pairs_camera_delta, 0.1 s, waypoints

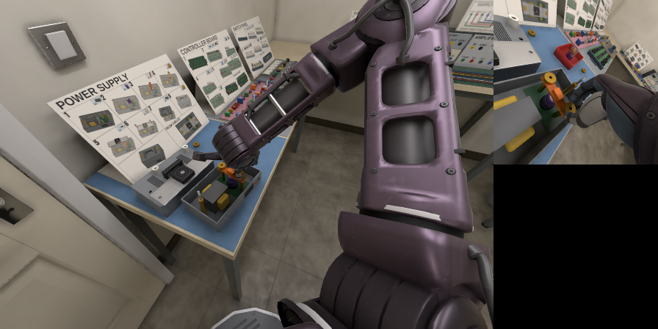R -16 21 523, 0 71 71, 18 -70 69, 22, tips 13 23 104, 19 58 105, 5 58 105, -9 36 47, -18 35 43. Base. Head -31 46. Camera 484, 0 -70 -72

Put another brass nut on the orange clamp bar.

position x=+0 y=+1 z=+0 rotation rx=+0.5 ry=-21.7 rz=-22.2 grip=+1 thumb thumb_x=+0 thumb_y=-2 thumb_z=+0 index index_x=+0 index_y=+1 index_z=+0 middle middle_x=+0 middle_y=+1 middle_z=+0 ring ring_x=+0 ring_y=-2 ring_z=+2 little little_x=+0 little_y=+0 little_z=+2 | base forward=+0 left=+0 turn_left=+0.0 | head pan=+0.7 tilt=+0.1
